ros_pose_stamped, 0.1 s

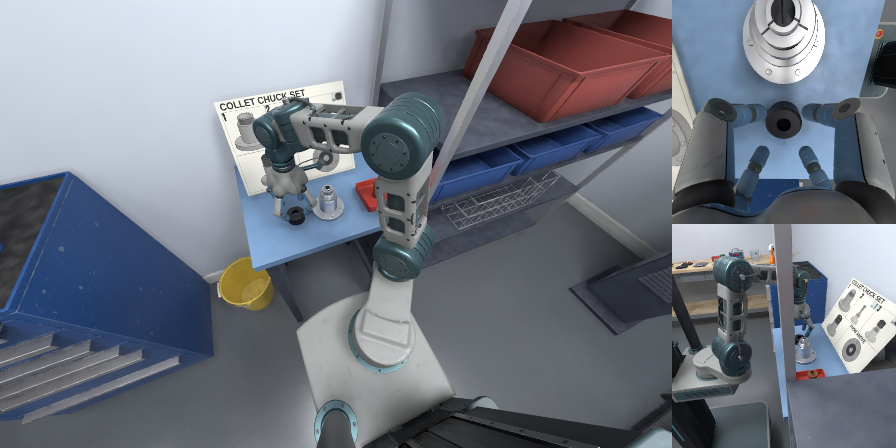R 476 98 65, 0 0 -100, -72 70 0, 69, tips 0 -44 157, 44 0 157, 0 44 157, -43 0 157. Camera 7 137 602, 54 -21 -81, -36 -93 0
pose: {position: {x: 0.4763, y: 0.0979, z: 0.0652}, orientation: {x: -0.388, y: 0.922, z: 0.000, w: 0.001}}
gripper: {position: 0.0687}
thumb: {thumb_x: 0.0000, thumb_y: -0.0436, thumb_z: 0.1571}
index: {index_x: 0.0443, index_y: 0.0000, index_z: 0.1569}
middle: {middle_x: 0.0000, middle_y: 0.0441, middle_z: 0.1571}
ring: {ring_x: -0.0434, ring_y: 0.0000, ring_z: 0.1570}

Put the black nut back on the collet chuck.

pose: {position: {x: 0.4773, y: 0.0976, z: 0.0351}, orientation: {x: -0.388, y: 0.922, z: 0.000, w: 0.001}}
gripper: {position: 0.0675}
thumb: {thumb_x: 0.0000, thumb_y: -0.0446, thumb_z: 0.1571}
index: {index_x: 0.0453, index_y: 0.0000, index_z: 0.1569}
middle: {middle_x: 0.0000, middle_y: 0.0451, middle_z: 0.1571}
ring: {ring_x: -0.0444, ring_y: 0.0000, ring_z: 0.1570}
